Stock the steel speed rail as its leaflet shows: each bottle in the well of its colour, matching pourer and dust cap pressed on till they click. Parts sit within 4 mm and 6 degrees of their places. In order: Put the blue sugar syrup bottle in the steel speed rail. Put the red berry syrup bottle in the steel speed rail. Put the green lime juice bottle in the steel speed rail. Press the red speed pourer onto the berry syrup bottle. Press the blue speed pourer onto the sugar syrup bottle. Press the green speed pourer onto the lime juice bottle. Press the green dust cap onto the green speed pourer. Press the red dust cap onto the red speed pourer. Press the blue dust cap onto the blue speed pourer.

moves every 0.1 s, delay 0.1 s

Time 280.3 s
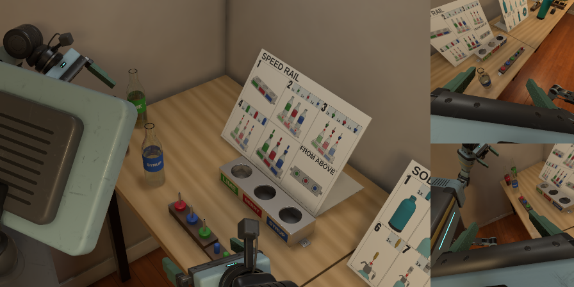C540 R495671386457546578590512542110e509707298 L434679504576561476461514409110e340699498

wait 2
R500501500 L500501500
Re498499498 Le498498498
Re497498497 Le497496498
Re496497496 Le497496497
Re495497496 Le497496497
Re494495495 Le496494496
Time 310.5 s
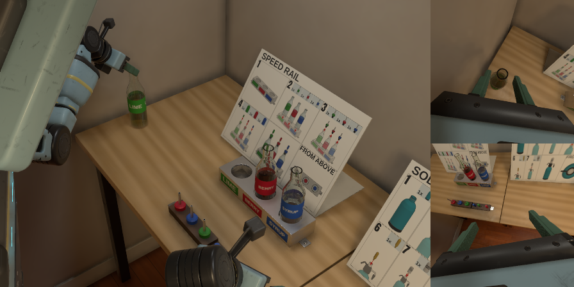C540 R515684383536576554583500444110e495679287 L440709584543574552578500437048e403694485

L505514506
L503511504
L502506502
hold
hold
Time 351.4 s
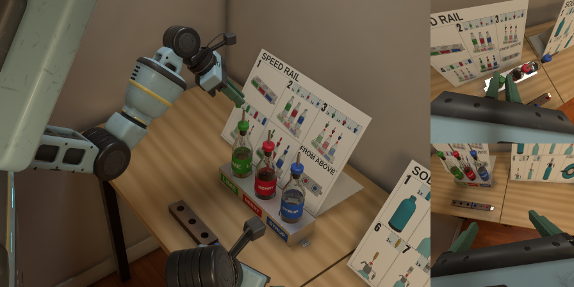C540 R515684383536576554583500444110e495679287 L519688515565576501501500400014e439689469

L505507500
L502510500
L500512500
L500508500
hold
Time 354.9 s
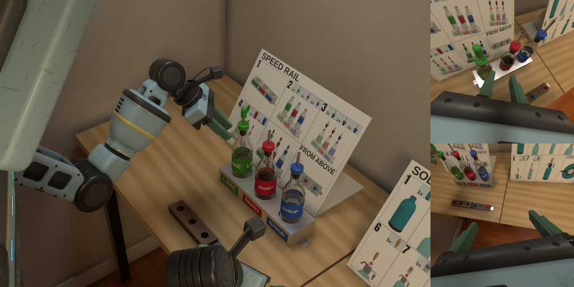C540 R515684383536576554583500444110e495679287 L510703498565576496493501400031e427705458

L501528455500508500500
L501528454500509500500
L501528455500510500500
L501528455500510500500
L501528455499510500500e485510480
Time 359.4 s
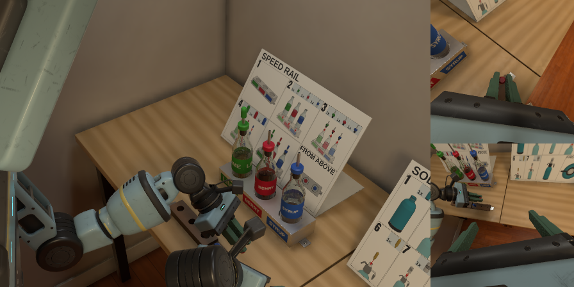C540 R515684383536576554583500444110e495679287 L519735442559576471456500410014e419715430

L508465539500492500500
L508465538500492500500
L508465538500493500500e520485525
L508465539501493500500
L508465539501494500500
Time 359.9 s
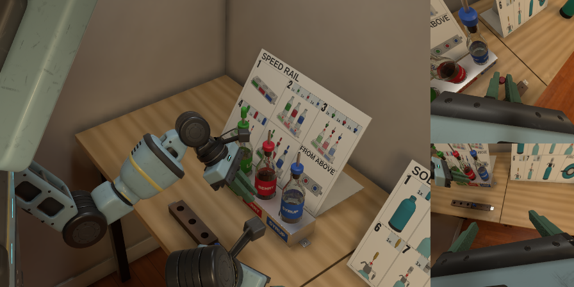C540 R515684383536576554583500444110e495679287 L524716463562576479469500405014e430709442

L508465538500494500500
L508465538500494500500
L508466538500494500500
L507468535500494500500
L506472530500495500500
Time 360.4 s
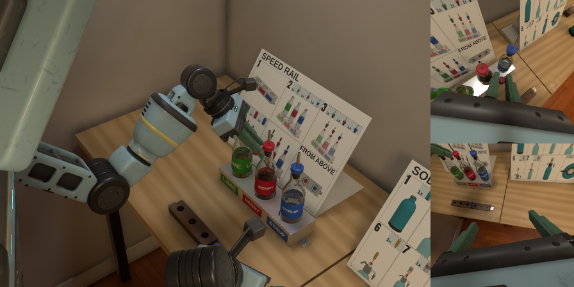C540 R515684383536576554583500444110e495679287 L528697484564576487480500402014e441697455

L504480522500497500500
L502488514500498500500
L501494506
hold
hold
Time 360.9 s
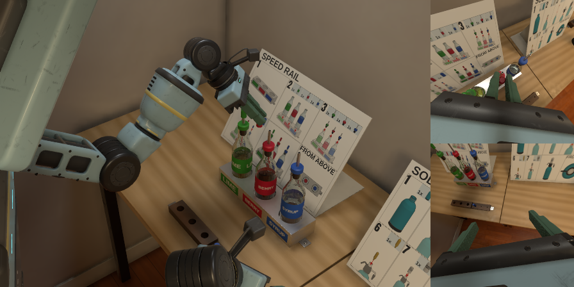C540 R515684383536576554583500444110e495679287 L530687495564576490485499401014e446689461

hold
hold
L505500499
L510501498
L513501497
L513502497
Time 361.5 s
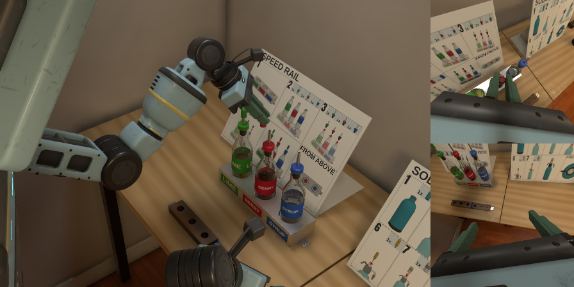C540 R515684383536576554583500444110e495679287 L533687494564576490485500401014e447688461

L509504497
L505507498
L502511499
L501511500
L500507501
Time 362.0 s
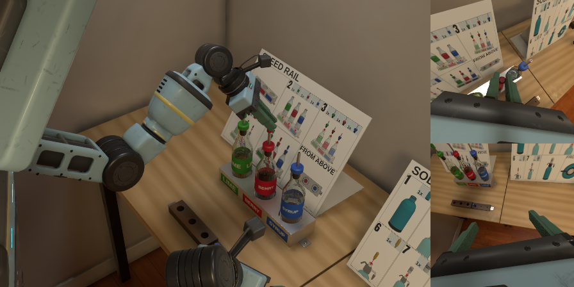C540 R515684383536576554583500444110e495679287 L536691493564576490485500401014e448688460

hold
L500501500
hold
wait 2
L500505500
L500509500
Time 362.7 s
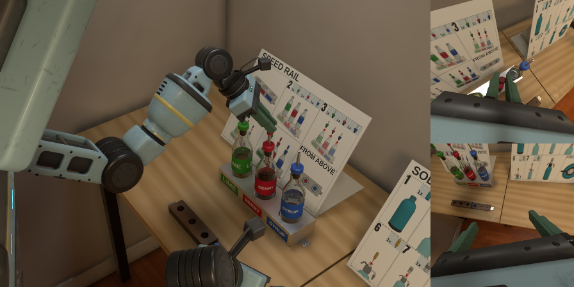C540 R515684383536576554583500444110e495679287 L537692493564576490485500401014e447688459

L500511500
L500510500e494505501
L500513500
L500516500
L500516500
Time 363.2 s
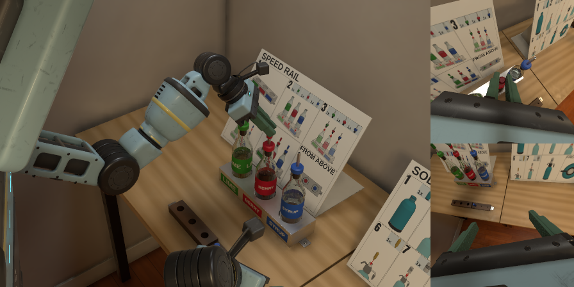C540 R515684383536576554583500444110e495679287 L536695493566575490485500401014e445690459

hold
hold
hold
L501509500
L501503500
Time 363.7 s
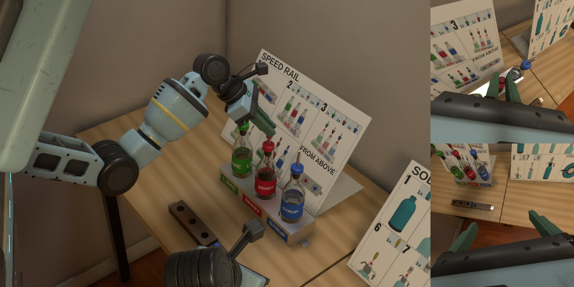C540 R515684383536576554583500444110e495679287 L536695493566574490485500401014e445690459

L501502500
L500502500500500501514
hold
hold
hold
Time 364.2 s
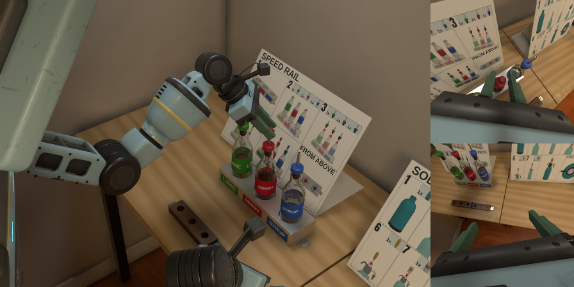C540 R515684383536576554583500444110e496679287 L536696493564576490485500401028e446690460

L499499500
L495499501
L488499502
L477500501
L469502499
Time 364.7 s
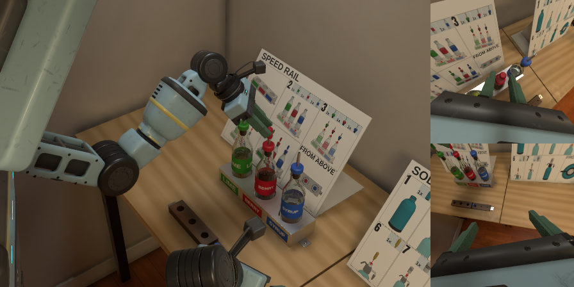C540 R515683383536576554583500444110e495679287 L533695494564576490485500401028e445691460

L470511491500501500500
L475522481500502500503
L478532473500503501500
L480535470500504501500
L480537468500504500500e469525477
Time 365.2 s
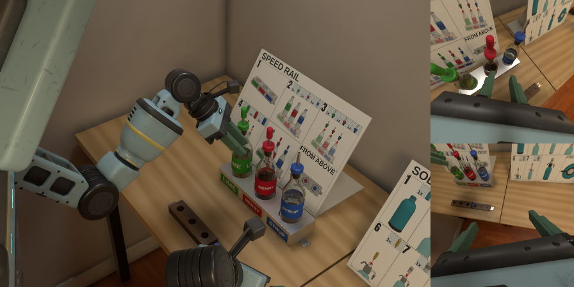C540 R515684383536576554583500444110e495679287 L518705485564576488482500402031e433703453

L480537468500504500500
L480537468500505500500
L480537468499505500503
L479537468499505500500
L480536468500506500500
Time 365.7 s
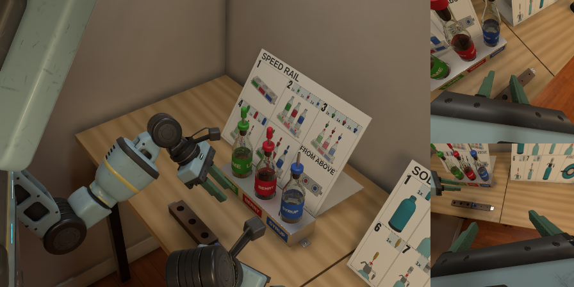C540 R515684383536576554583500444110e495679287 L507725468563576483474500403034e416715440

L482533471500506500500
L484529475500505500500
L488521481500503500500
L492513488500502501500
L497506495
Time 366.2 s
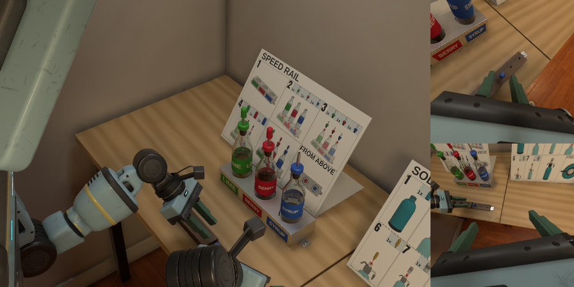C540 R515684383536576554583500444110e495679287 L498739454562576478466500406034e402719428

hold
hold
hold
hold
L502504500500500500497
L505509499500500500492
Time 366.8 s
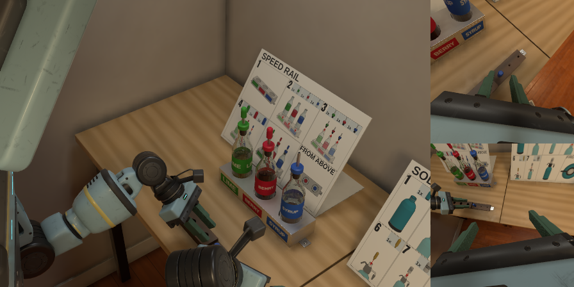C540 R515684383536576554583500444110e495679287 L498740454561576477465500406034e401720428

L509514497
L511518496
L509517497e502500501
L507514498
L505511499
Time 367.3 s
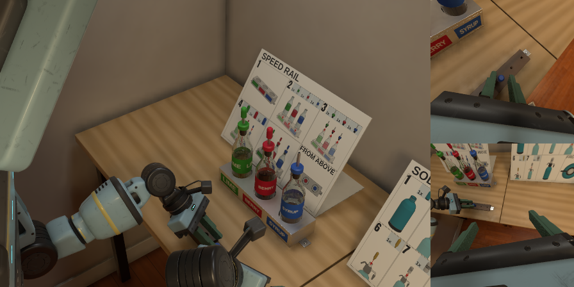C540 R515684383536576554583500444110e495679287 L502748452561576477465500406026e403719427

L504508499
L502505499
hold
hold
L500500501500500500474
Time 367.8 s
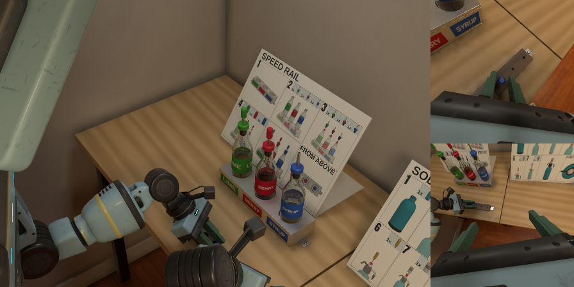C540 R515684383536576554583500444110e495679287 L504751452561576477465500406026e404719427

hold
L500500500
hold
hold
hold
L500494500
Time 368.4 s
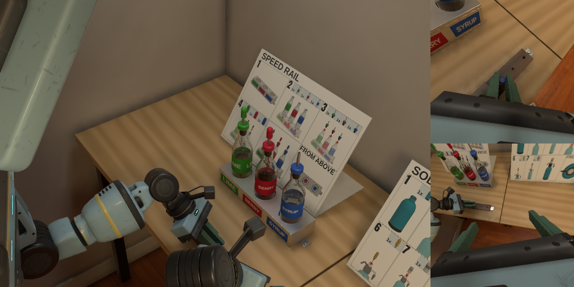C540 R515684383536576554583500444110e495679287 L504751452561576477465500406014e404719427

L500486501
L504476502
L509467505
L518462510500499500500
L525461515
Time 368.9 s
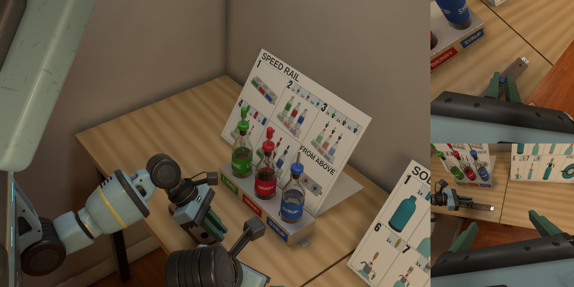C540 R515684383536576554583500444110e495679287 L507739453561576478466500406014e407719429

L529461517500499500500
L530461517500498500500
L530460517
L529460517500499500500e535479522
L529460517500499500500e534476522
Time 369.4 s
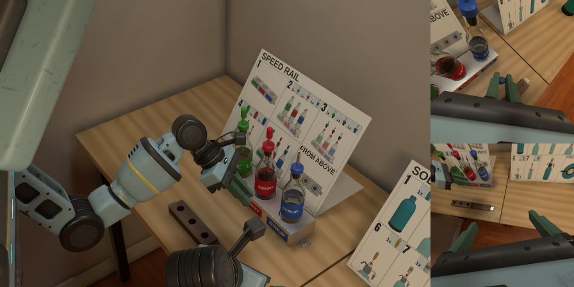C540 R515684383536576554583500444110e495679287 L523718462562576479468500405014e427711438

L529460517
L530460516500499499500
L529461516
L527463515500499500500
L523467514500499500500
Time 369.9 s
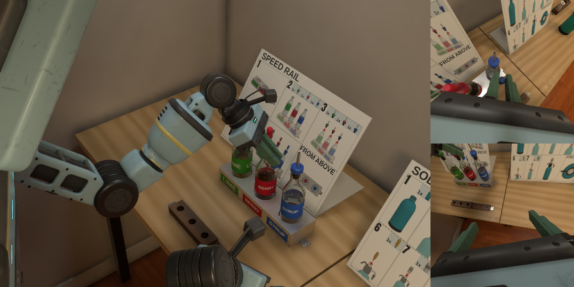C540 R515684383536576554583500444110e495679287 L539696471562576480469500405014e446696449

L516477510
L510486506
L505494503
hold
L500500500500499500500
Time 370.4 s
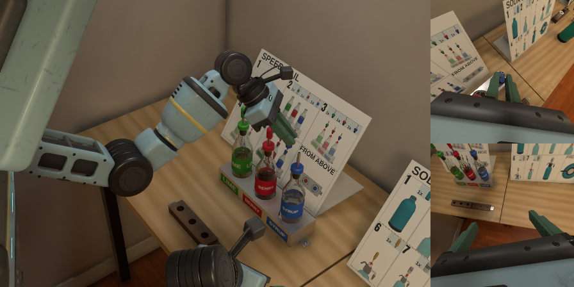C540 R515684383536576554583500444110e495679287 L545687475562576480470500405014e454685453

hold
hold
hold
L504501498
L509501496
L512501495
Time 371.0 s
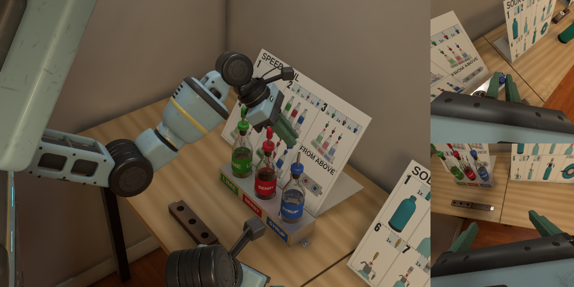C540 R515684384536576554583500444110e495679287 L546688475562576481471500404014e454684453

L512501495
L509504497
L505506498
L502509499
L501512500
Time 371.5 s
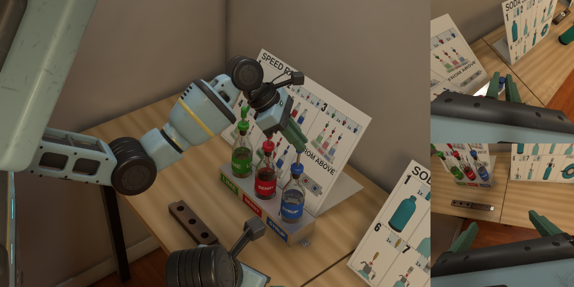C540 R515684383536576554583500444110e495679287 L551689473562576481471500404014e456682451

L500508500
hold
L500500500
hold
L500501500
L500505500
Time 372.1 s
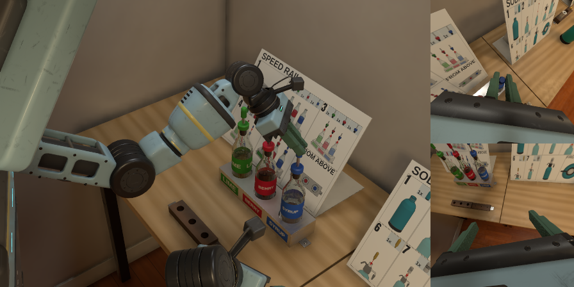C540 R515684383536576554583500444110e495679287 L551692473562576481471500404014e456683451

L500509500
L500511500
L500510500
L500514500
L500517500
